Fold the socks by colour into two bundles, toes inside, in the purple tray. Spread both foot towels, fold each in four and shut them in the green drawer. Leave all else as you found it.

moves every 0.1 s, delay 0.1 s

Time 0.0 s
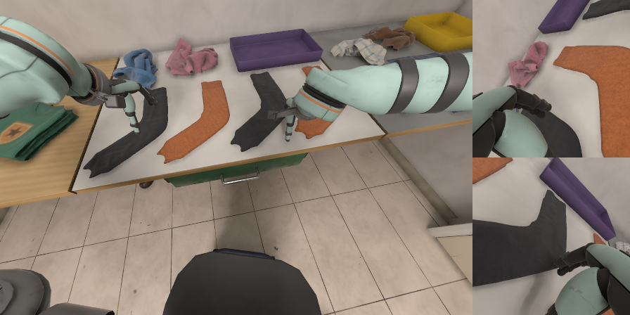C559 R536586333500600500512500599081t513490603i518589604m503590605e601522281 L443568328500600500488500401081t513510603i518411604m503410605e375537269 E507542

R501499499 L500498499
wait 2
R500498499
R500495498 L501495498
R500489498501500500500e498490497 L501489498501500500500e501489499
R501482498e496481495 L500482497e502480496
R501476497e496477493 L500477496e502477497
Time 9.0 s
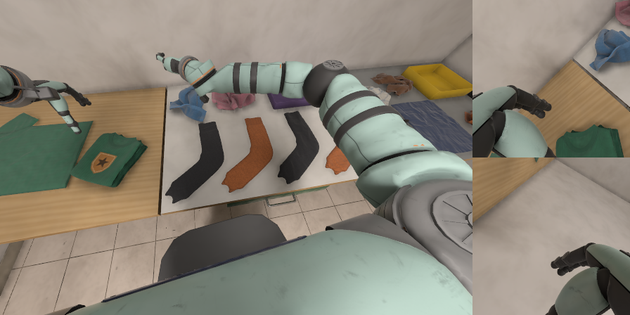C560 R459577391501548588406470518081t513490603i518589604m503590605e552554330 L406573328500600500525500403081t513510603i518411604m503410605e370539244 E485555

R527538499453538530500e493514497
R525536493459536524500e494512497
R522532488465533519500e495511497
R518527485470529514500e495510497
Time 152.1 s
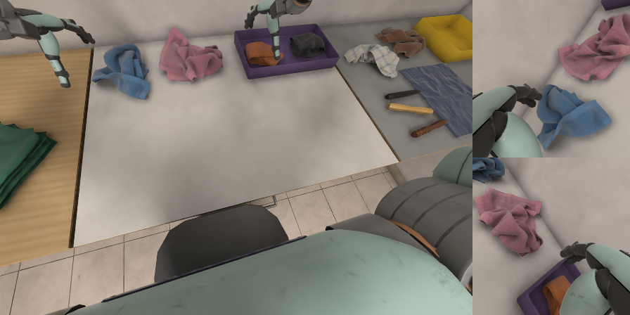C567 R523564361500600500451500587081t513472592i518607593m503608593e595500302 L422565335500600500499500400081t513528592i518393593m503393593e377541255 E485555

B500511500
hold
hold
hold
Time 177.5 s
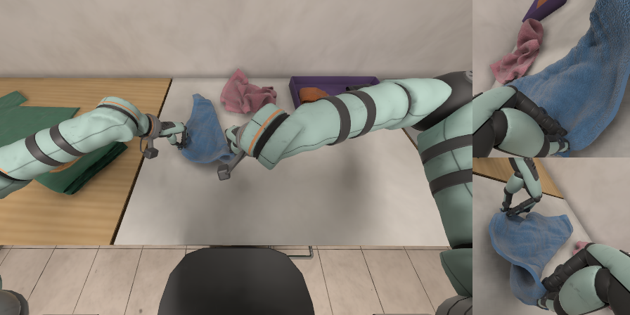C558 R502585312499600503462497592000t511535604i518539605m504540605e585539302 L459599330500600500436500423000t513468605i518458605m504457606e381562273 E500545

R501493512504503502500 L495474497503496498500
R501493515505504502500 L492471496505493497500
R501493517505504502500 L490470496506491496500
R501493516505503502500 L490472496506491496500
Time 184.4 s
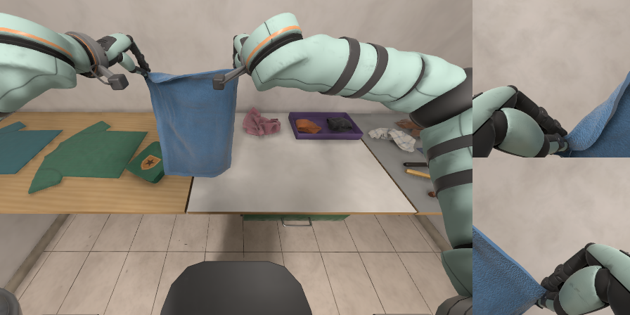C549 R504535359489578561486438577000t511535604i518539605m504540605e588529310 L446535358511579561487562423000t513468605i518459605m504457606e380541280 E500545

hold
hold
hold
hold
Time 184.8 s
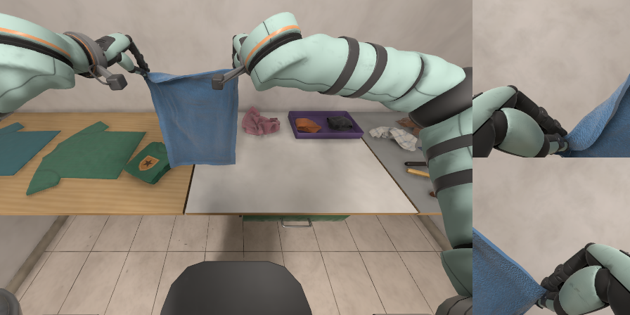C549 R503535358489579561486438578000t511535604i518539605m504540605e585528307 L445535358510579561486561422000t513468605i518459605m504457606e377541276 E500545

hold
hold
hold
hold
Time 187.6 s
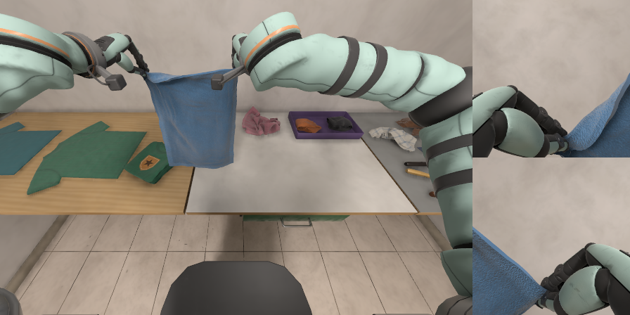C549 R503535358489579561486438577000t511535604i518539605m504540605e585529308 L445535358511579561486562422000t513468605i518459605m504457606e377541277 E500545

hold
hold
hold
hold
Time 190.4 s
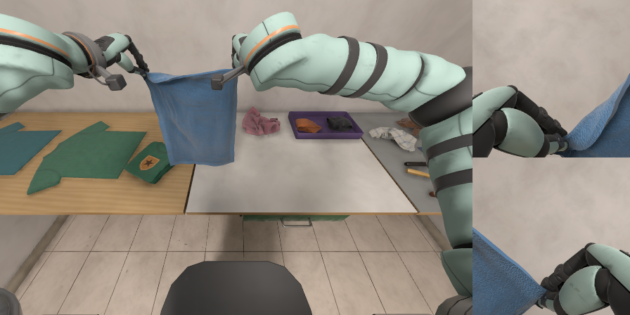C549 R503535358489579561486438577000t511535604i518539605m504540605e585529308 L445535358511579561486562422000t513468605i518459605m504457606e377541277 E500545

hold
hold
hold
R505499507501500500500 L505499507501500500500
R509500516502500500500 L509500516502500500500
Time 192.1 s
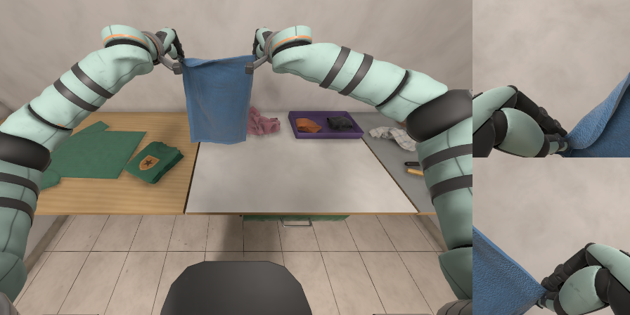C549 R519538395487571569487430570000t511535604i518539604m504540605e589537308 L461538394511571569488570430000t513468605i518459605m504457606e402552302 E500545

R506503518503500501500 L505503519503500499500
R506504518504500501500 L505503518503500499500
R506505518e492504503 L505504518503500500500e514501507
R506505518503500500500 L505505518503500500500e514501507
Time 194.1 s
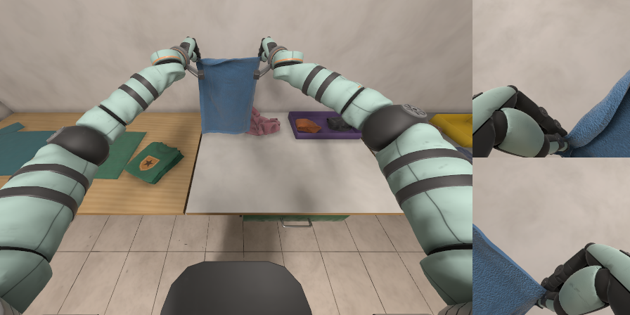C549 R526547421485562577489421561000t511535604i518539605m504540605e577546312 L467547421513562578490579439000t513468605i518459605m504457606e421556311 E500545

L500498497
R500498497
hold
hold
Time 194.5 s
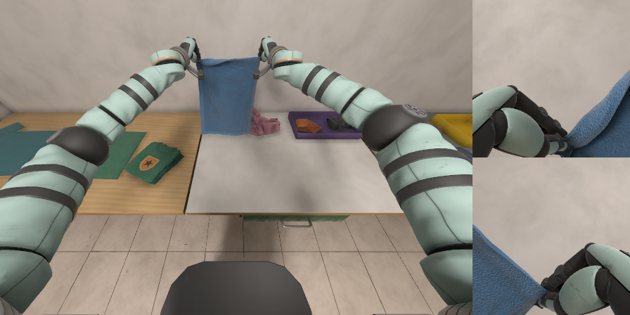C549 R526547421485562577489421561000t511535604i518539605m504540605e577546312 L467547420513562578490579439000t513468605i518459605m504457606e421556311 E500545

hold
hold
hold
hold
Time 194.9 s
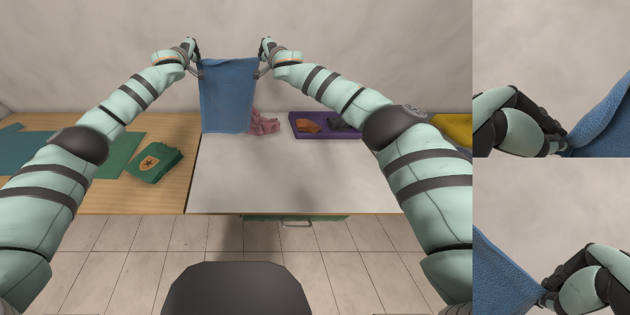C549 R526547421485562577489421561000t511535604i518539605m504540605e577546312 L467547420513562578490579439000t513468605i518459605m504457606e421556311 E500545

hold
hold
hold
hold
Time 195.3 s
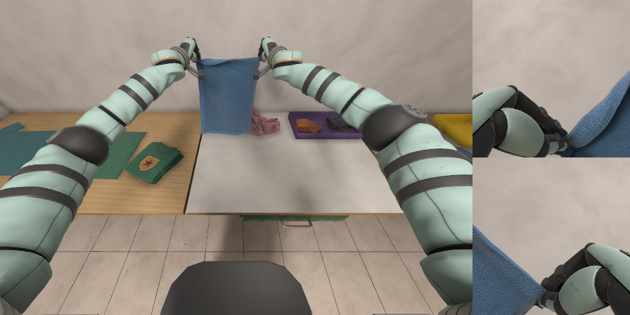C549 R526547421485562577489421561000t511535604i518539605m504540605e577546312 L467547420513562578490579439000t513468605i518459605m504457606e421556311 E500545

hold
hold
hold
hold
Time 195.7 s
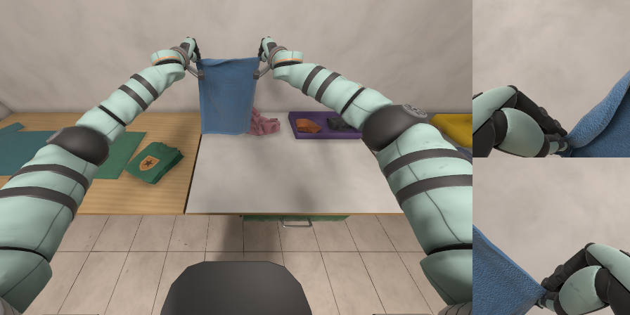C549 R526547421485562577489421561000t511535604i518539605m504540605e577546312 L467547420513562578490579439000t513468605i518459605m504457606e421556311 E500545

hold
hold
hold
hold
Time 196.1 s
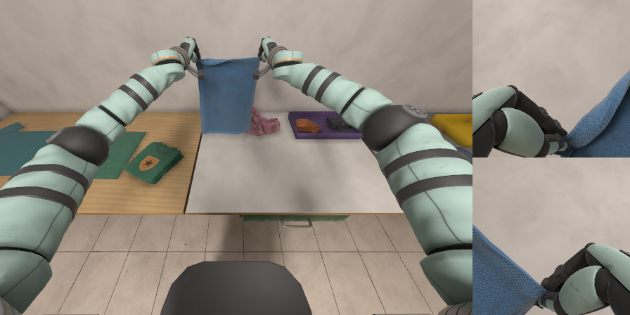C549 R526547421485562577489421561000t511535604i518539605m504540605e577546312 L467547420513562578490579439000t513468605i518459605m504457606e421556311 E500545

hold
hold
hold
hold
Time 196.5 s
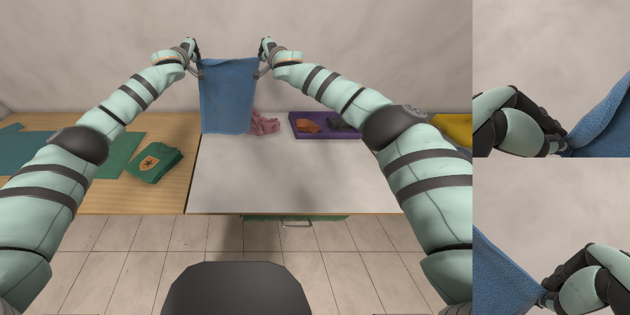C549 R526547421485562577489421561000t511535604i518539605m504540605e577546312 L467547420513562578490579439000t513468605i518459605m504457606e421556311 E500545

hold
R500505496500500500500 L500505496
R500513494499500500500 L500513494499500500500
R501518493 L500518493
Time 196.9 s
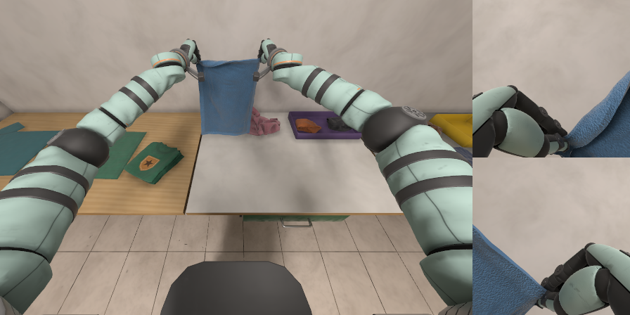C549 R526550420486562577489422561000t511535604i518539605m504540605e578548312 L467550419513562577490578438000t513468605i518459605m504457606e420559310 E500545

R501519492499500500500 L500520492499500500500
R500520491498500500500e505510498 L500520491498500500500
R500520489498500500500 L500520490498500500500e495511496
R500519488 L500519489498500500500
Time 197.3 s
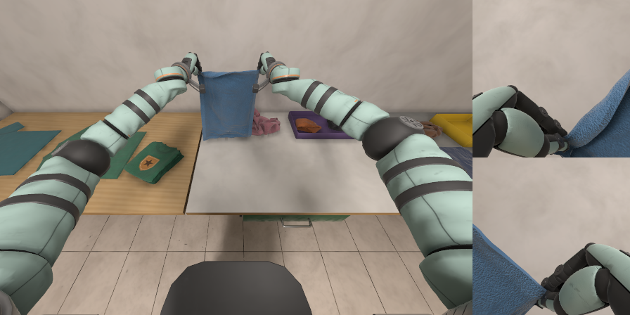C549 R526560417486564575489423563000t511535604i518539605m504540605e581553310 L467560416512564576490577437000t513468605i518459605m504457606e417565308 E500545

R501517488498500500500 L500516487
R501516486498500499500 L501516486498500501500
R500516484498499499500 L501516485498500501500
R500516483498499500500 L500516483498501500500
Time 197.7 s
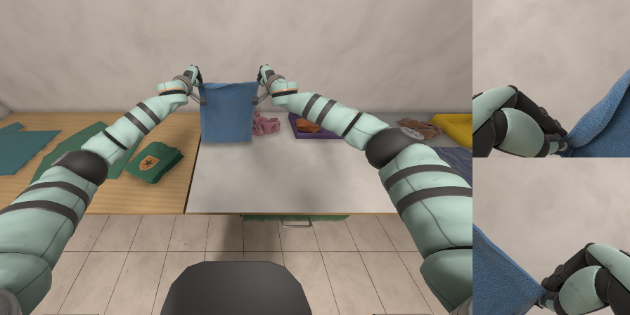C549 R526568411486566574487425565000t511535604i518539605m504540605e585558308 L467568411512566574489575434000t513468605i518459605m504457606e414571305 E500545

R501516482498500500500 L500516482497501500500
R501515481497500500500 L501516481
R500515480497499500500e510506495 L501515480498500500500
R500515479497499499500 L500514479497500501500
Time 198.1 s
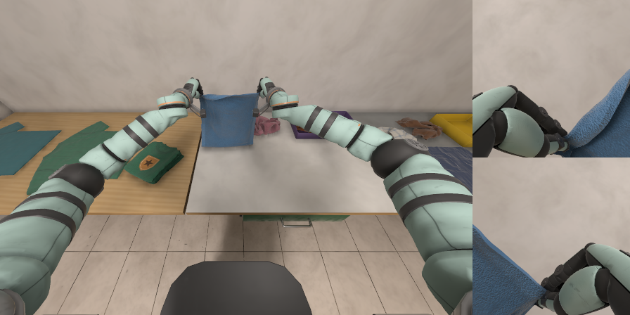C549 R526576403486569571487428568000t511535604i518539605m504540605e591563306 L467576403512569571489572432000t513468605i518459605m504457606e410577300 E500545

R501515479 L500515478497501501500
R501515478497499500500 L501515478497501500500e491508490
R500515477497499500500 L501515478497501500500e491508490
R500515477497499499500 L500515477497500501500e492509489
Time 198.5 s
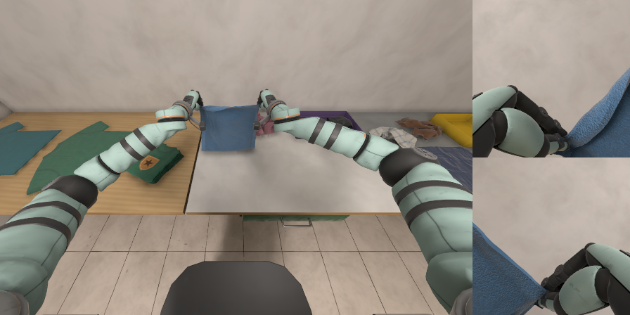C549 R526583394486572568486431570000t511535604i518539605m504540605e595567302 L467583393513572568487569429000t513468605i518459605m504457606e406581296 E500545

R501516478497499499500 L500516477497500501500
R501515478497500500500 L501515478497501500500
R500515478497500500500 L501515479497501500500
R500515479497499499500 L500515479498501500500
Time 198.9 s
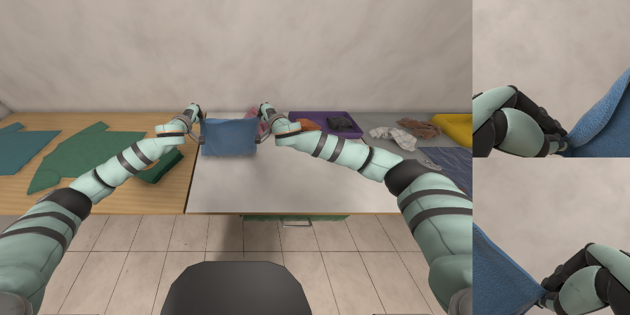C549 R526591384486575565485434573000t511535604i518539605m504540605e599572298 L467591384512575565486566426000t513468605i518459605m504457606e402586290 E500545

R501516480497499499500 L500516480498501501500
R501516480498499499500e506506493 L500516480497501501500
R500516480498499500500 L501516480497501500500
R500517480497499500500 L501516480497501500500
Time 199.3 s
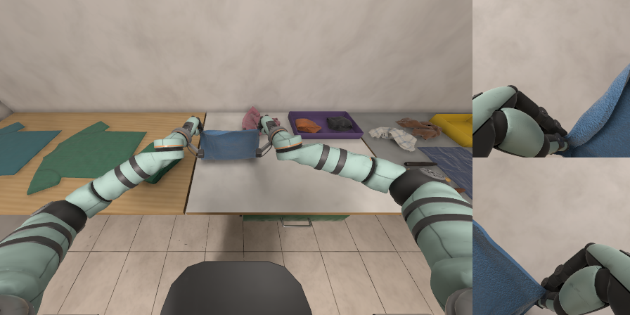C549 R526599376486577562483437575000t511535604i518539605m504540605e602575295 L467599375513578562484563424000t513468605i518459605m504457606e400591284 E500545

R500516480497498499500 L501516480497501501500e494506490
R500516480497498499500 L500516480497501501500e494505490
R501517480497499499500 L500517480497502501500e495506488
R501516480498499499500 L500516480498502500500e495506487
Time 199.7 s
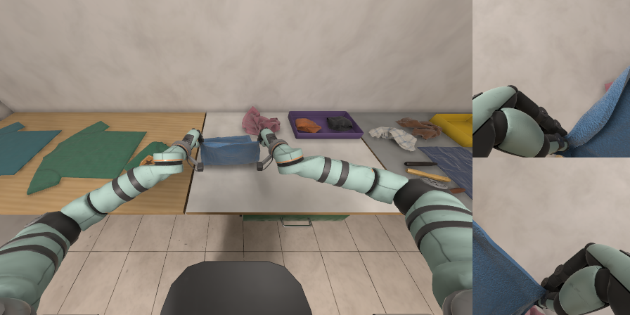C549 R526607367485580558480440578000t511535604i518539605m504540605e605579291 L467607366513580558482560422000t513467605i518459605m504457606e397594279 E500545

R500516480498498500500 L500517480498501500500
R500517480497498500500 L501517480497502501500
R501517480497498499500 L501517480497502501500
R501517480497498499500e505504493 L501517480497502501500
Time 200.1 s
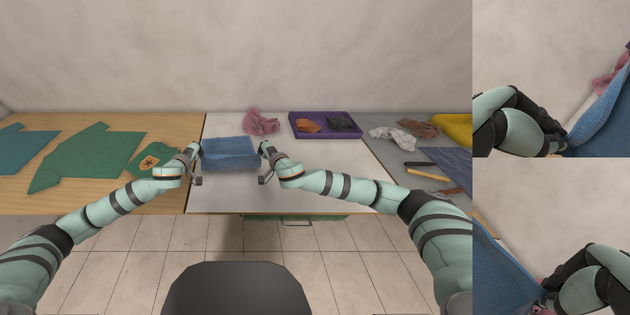C549 R527615359485582555478443579000t511535604i518539605m504540605e607583286 L467615358514582555479557420000t513467605i518459605m504457606e395597273 E500545

R500516480497498499500 L500516480497502501500
R500517480497498499500 L500516480497502501500
R501517480497498499500 L500517480497502501500
R501517479496498499500 L500517480497502501500
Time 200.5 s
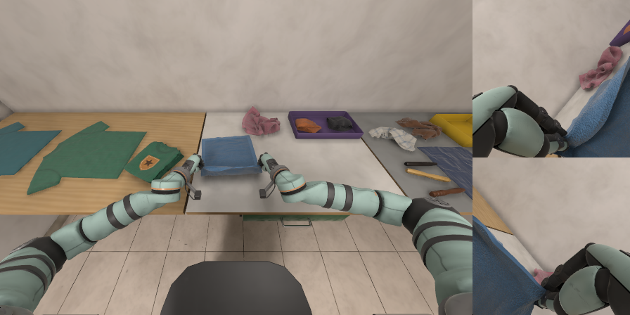C549 R527623350484585551475447581000t511535604i518539605m504540605e609586282 L467623349514585551476553418000t513467605i518459605m504457606e393600267 E500545

R501516479496497499500 L501516479496502501500e495501490
R501516480496497499500 L501517479496502501500e495500490
R500518479496498498500 L500518479496502501500
R500519478496498498500 L500518478495503501500
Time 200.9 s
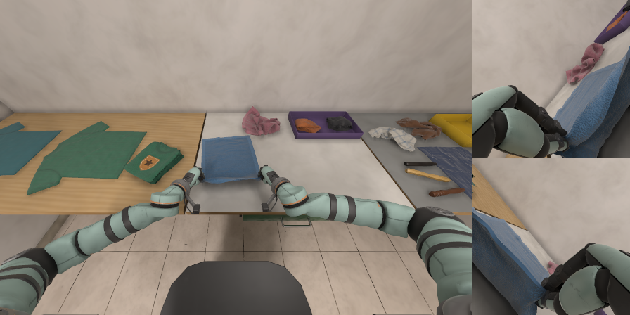C549 R527632341484588545471453583000t511535604i518539605m504540605e610589278 L467632340514588545473548416000t513467605i518459605m504457606e391601261 E500545

R500519477495497499500e503504493 L501519477495503502500
R500518478495497498500e503502495 L500518478495502502500
R501516479495498498500e502503495 L500517479495502501500
R501515481496498498500 L501515481496503501500
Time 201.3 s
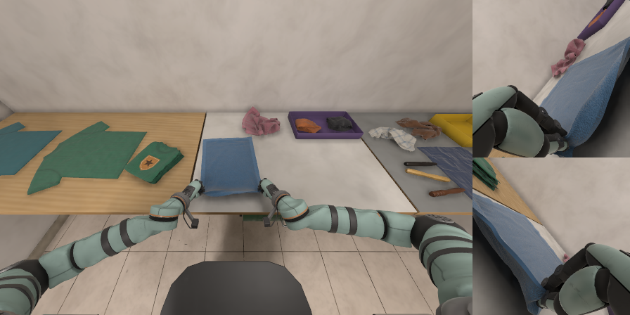C549 R527640331485591538466459585000t511535604i518539605m504540605e611591275 L468640330514591538469541414000t513467605i518459605m504457606e390602256 E500545

R500513484496498499500 L501512484496502502500
R500506490 L500506491
hold
L500499499
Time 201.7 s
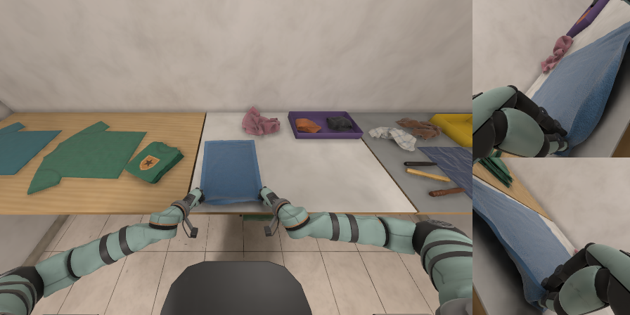C549 R527644327485593534465463586000t511535604i518539605m504540605e611592274 L468644326513593535467537413000t513467605i518459605m504457606e390602254 E500545

R500499500
hold
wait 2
R500499500 L500499500
hold
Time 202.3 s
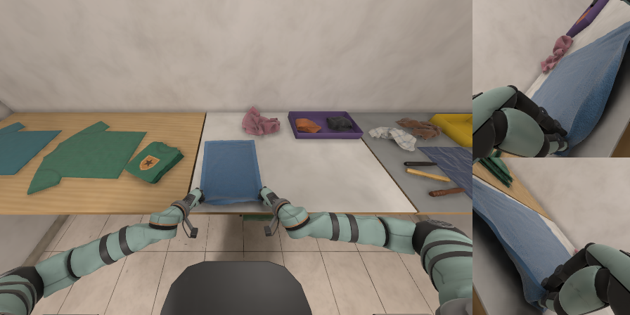C549 R527644327485593534465463586000t511535604i518539605m504540605e611592274 L468644326513593535467537413000t513467605i518459605m504457606e390602255 E500545

hold
hold
R500499499498500498500 L500500500496502502500
R501500500496500498500 L500501500491504503500
R501500501494500498500 L499502501489505504500
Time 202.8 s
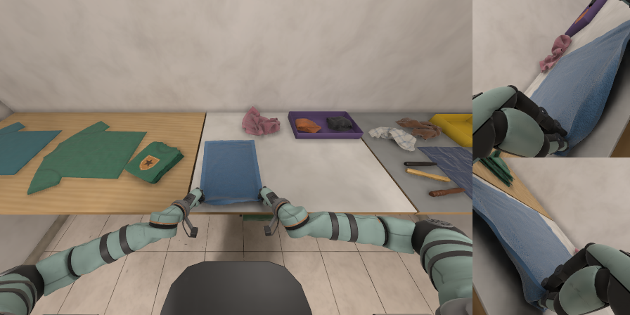C549 R527644327487594532464465586000t511535604i518539605m504540605e611592275 L468645327512594530464533413000t513467605i518459605m504457605e389600259 E500545

R502501500494500497500 L499503502488505506500
R502501500494500497500 L499503501488505506500e499483527
R502501500495500498500 L499502500490504505500
R501500499497500499500 L499501500494502503500
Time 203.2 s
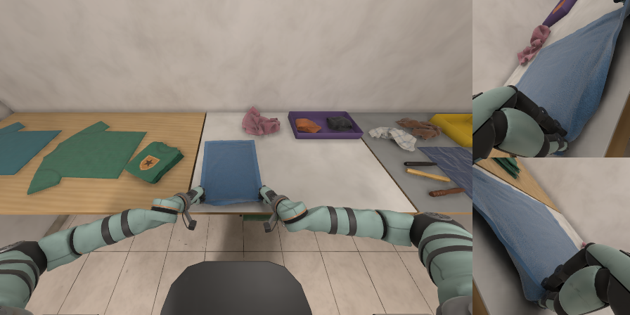C549 R527645327490597524463474589000t511535604i518539605m504540605e610589278 L467646326506599513456514411000t513467605i518459605m504458605e388593268 E500545

R501499499 L499500499
hold
hold
Rt508537475 Lt506459473i496526483
Rt506526486i497485491m500495496 L498500498499500501500t504471484i498516491m500506495
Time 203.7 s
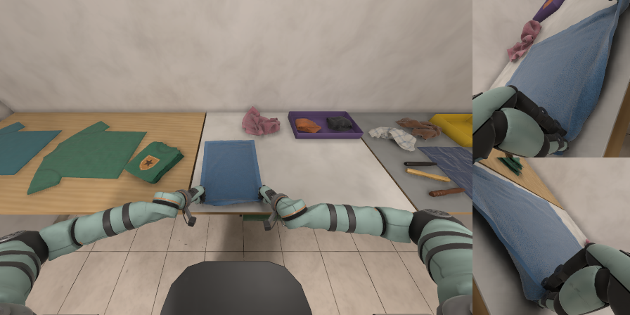C549 R527645327490597522463476590000t511535604i518539605m504540605e610589278 L467646326505599509455511412000t513467605i518459605m504458605e388592270 E500545

R502499499500500499500t503500498i500506500m500511500 Lt501497497i500492501m500490499
R502499498t502481501i500520501m500523500 L498501497499500501500t500517499i500483500m500481500
Rt503476501i499522500m501523501 Lt500521500i499479500m500483500
R500499498499500500500t504474501i498523498m501519499 L499500497499500500500t500522499i499478498m500483500
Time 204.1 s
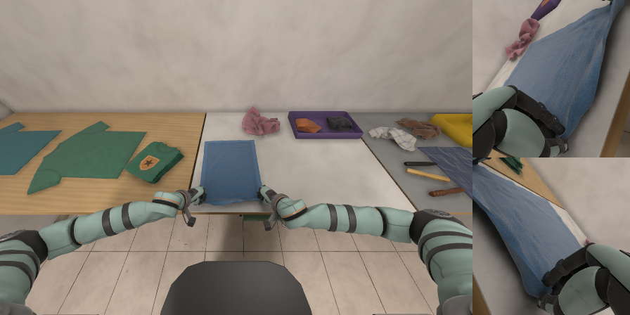C549 R528645327491597522463476590020t512524604i519555606m503558605e611589278 L467647326504600508454509411020t513477604i518447605m504443605e388592270 E500545

Rt501489500i497517498m501512499 L499499497499500500500t500510500i499482498m500490500
R500498499t500497500i498512498m501508499 L499499498499500501500t500502500i499487498m500493500
R501498498t499502500m501504500 L499499498499500501500i500496500m500498501
R501498498499500500500i500500501m500499500 L499498497499500501500i501504502m500501501
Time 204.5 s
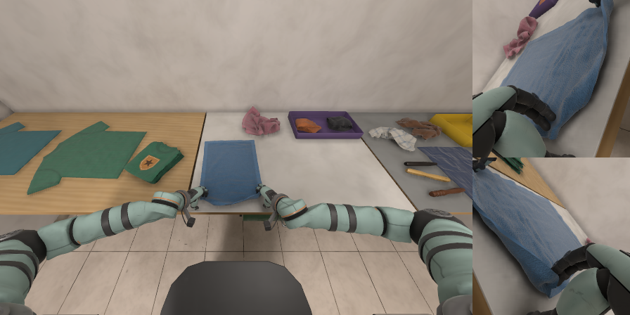C549 R528645327491597521463477590045t513513604i516572603m504571604e611589278 L466647325503600506454507411043t513487604i517429603m504433605e388591270 E500545

Ri501494502m500495501 L499498497i501507502
R500498498499500499500i501492502m499494501 L500499497499500500500m500502500
L500499497i500504500m500502500
R501497498i501496500 L499498498
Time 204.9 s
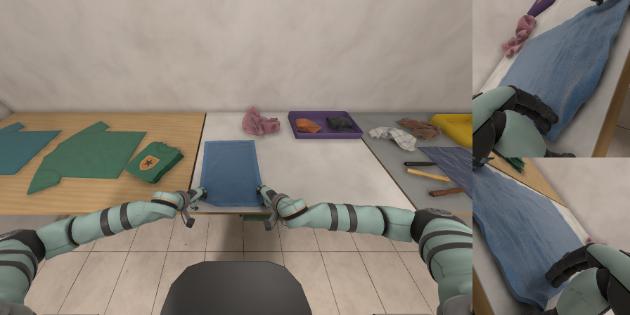C549 R528645326492598520463479590039t513514604i517566605m504565605e611588279 L466647324502600505454505411039t513486604i518435605m504435605e388591270 E500545

R501494498499500499500 L499495498i500502500
R501491498498500499500e501492506 L500491497500499500500
R501487498497501499500e501490507 L499486498500498500500
R502484497496502499500e501490507 L499483498
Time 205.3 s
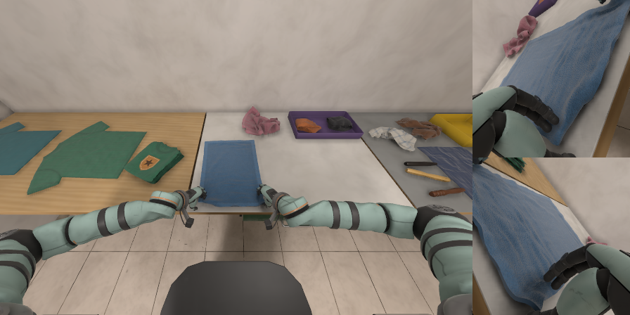C549 R529642325493598517463482591037t513514604i518564605m503565605e611585280 L465644323503600505456505411037t513486604i518436605m504436605e387590270 E500545

R502484498497502499500 L499483498500498500500i500499500
R501486498498502499500 L500485498
R501491498 L500490499
R500496499499500500500 L500496499
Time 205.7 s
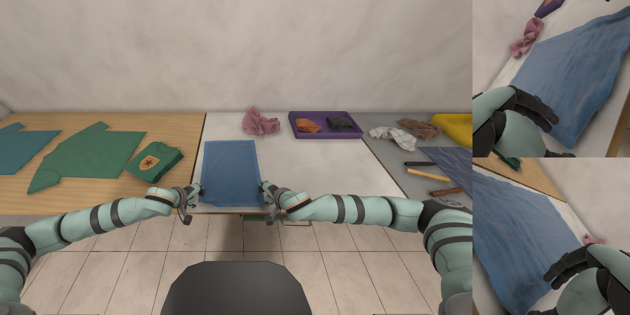C549 R529637325495599514465485593037t513514604i518564605m503565605e612583282 L465638323502600505457505410037t513486604i518436605m504436605e386588271 E500545

hold
R500499499
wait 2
R503486506 L497485506500501500500
R506472513499499499500 L494470514500502500500
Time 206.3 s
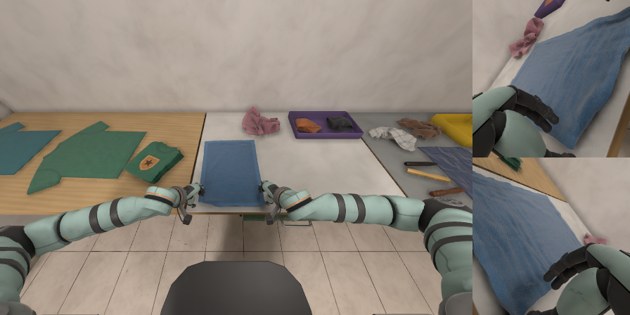C549 R530636325495599513465486593037t513514604i518564605m503565605e612581283 L465637323503600504457505410037t513486604i518436605m504436605e385586272 E500545

R507464517498498499500 L493462519500502500500
R507461519497498499500e505464513 L492459520500503500500
R508460521498499499500e504462512 L491458522500504500500
R509461522498499499500 L491460523500503500500
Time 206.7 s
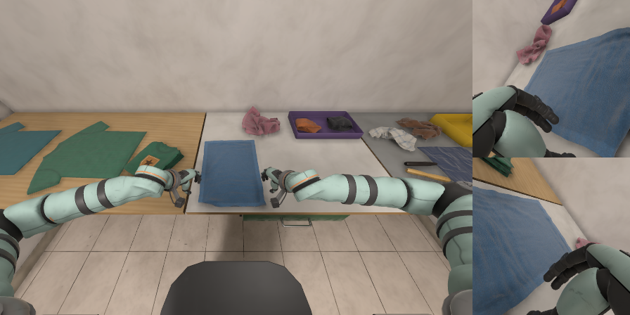C549 R533620333496599510463490592037t513514604i518564605m503564605e615566288 L462621332503600504453505412037t513486604i518436605m504436605e382572278 E500545

R510464524498498499500 L491463524500503500500
R511466526498497499500 L492466526500504501500
R511467529498496499500 L492467529500505501500
R512468532498496499500 L493468531499505500500
